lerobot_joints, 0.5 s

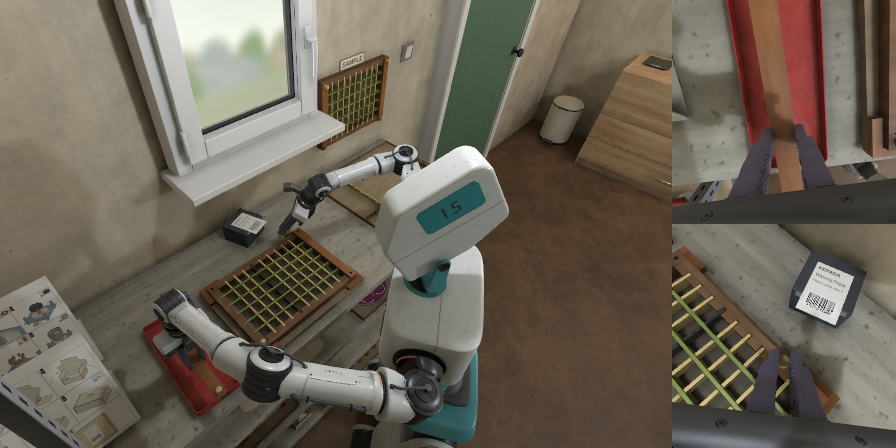R joints 116 65 -117 107 -100 57 38, 567 -322 127, 52 7 -85, 14 -99 0, 14. L joints 108 16 -124 48 -58 82 -6, 621 208 111, 0 1 -100, -50 -87 -1, 29. Torso joints 316. Base. Camera 137 623 1147, 17 -70 -69, -96 -26 2
{"right_j1.pos": 116.0, "right_j2.pos": 64.6, "right_j3.pos": -117.3, "right_j4.pos": 106.9, "right_j5.pos": -99.5, "right_j6.pos": 57.0, "right_j7.pos": 38.0, "right_grip.pos": 11, "left_j1.pos": 108.0, "left_j2.pos": 16.5, "left_j3.pos": -124.2, "left_j4.pos": 48.2, "left_j5.pos": -58.0, "left_j6.pos": 81.5, "left_j7.pos": -5.7, "left_grip.pos": 23, "t1.pos": 316.1, "forward.pos": 0.0, "left.pos": 0.0, "turn_left.pos": 0.0}

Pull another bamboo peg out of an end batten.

{"right_j1.pos": 110.8, "right_j2.pos": 42.6, "right_j3.pos": -114.1, "right_j4.pos": 95.8, "right_j5.pos": -100.1, "right_j6.pos": 56.2, "right_j7.pos": 50.4, "right_grip.pos": 0, "left_j1.pos": 108.1, "left_j2.pos": 16.5, "left_j3.pos": -124.2, "left_j4.pos": 48.2, "left_j5.pos": -57.9, "left_j6.pos": 81.6, "left_j7.pos": -5.8, "left_grip.pos": 0, "t1.pos": 315.5, "forward.pos": -0.3, "left.pos": 0.1, "turn_left.pos": 0.0}
